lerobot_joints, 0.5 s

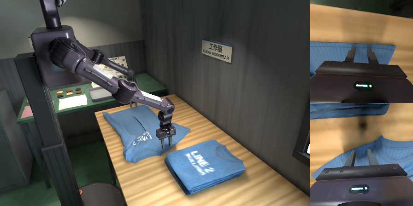R joints 49 25 -78 40 -56 -18 4, 522 -256 27, 0 0 -100, -100 -4 0, 36. L joints 49 34 -80 39 -55 -9 0, 505 367 28, 0 0 -100, 100 4 0, 36. Torso joints 945. Base. Camera 98 -1240 842, 31 84 -44, 92 -38 -6
{"right_j1.pos": 49.0, "right_j2.pos": 24.7, "right_j3.pos": -77.6, "right_j4.pos": 40.2, "right_j5.pos": -56.4, "right_j6.pos": -17.6, "right_j7.pos": 3.6, "right_grip.pos": 33, "left_j1.pos": 48.9, "left_j2.pos": 34.4, "left_j3.pos": -79.8, "left_j4.pos": 38.7, "left_j5.pos": -54.7, "left_j6.pos": -9.1, "left_j7.pos": 0.5, "left_grip.pos": 33, "t1.pos": 945.3, "forward.pos": 0.0, "left.pos": 0.0, "turn_left.pos": 0.0}

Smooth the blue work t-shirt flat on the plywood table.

{"right_j1.pos": 48.5, "right_j2.pos": 23.4, "right_j3.pos": -77.9, "right_j4.pos": 37.9, "right_j5.pos": -55.1, "right_j6.pos": -17.0, "right_j7.pos": 2.7, "right_grip.pos": 33, "left_j1.pos": 48.6, "left_j2.pos": 32.5, "left_j3.pos": -80.3, "left_j4.pos": 35.3, "left_j5.pos": -53.7, "left_j6.pos": -7.9, "left_j7.pos": -1.1, "left_grip.pos": 33, "t1.pos": 945.3, "forward.pos": 0.0, "left.pos": 0.0, "turn_left.pos": 0.0}
